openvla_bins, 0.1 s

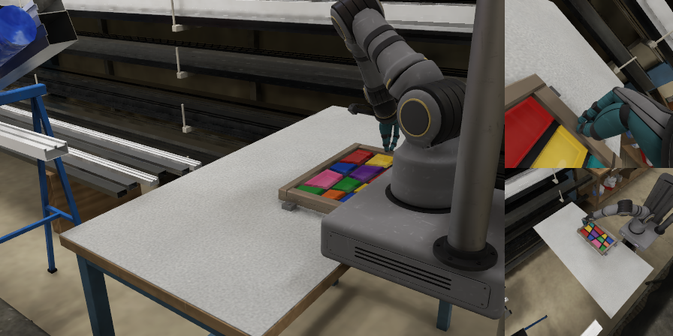R 381 -60 1439, 4 92 40, 62 -34 70, 0, tips 13 30 105, 18 42 106, 4 42 105. Base. Camera 575, -4 -92 -39

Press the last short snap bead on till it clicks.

128 128 128 128 128 128 0 128 128 128 128 128 128 128 128 128 128 128 128
